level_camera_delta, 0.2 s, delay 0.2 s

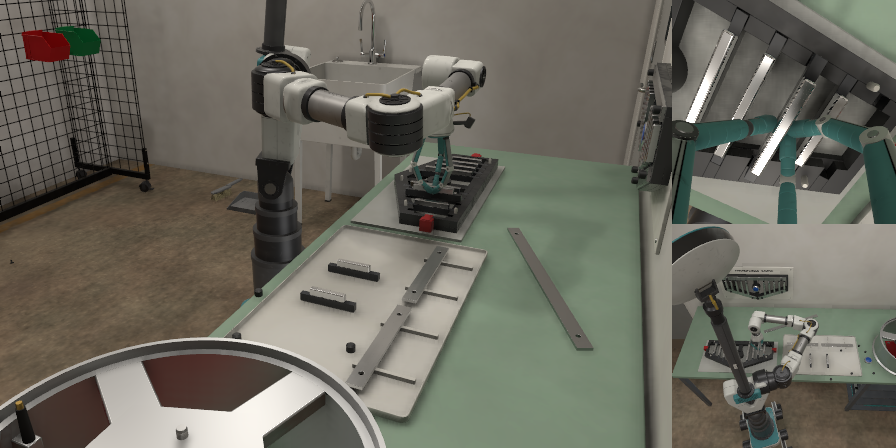R 244 541 1424, 1 100 3, -42 3 -91, 6, tips 0 -13 199, 5 6 197, -4 7 197. Base. Camera 611, 0 41 91, 100 0 0

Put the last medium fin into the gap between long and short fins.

R500513501501501500499t500516494i486488493m515488492 B500500500
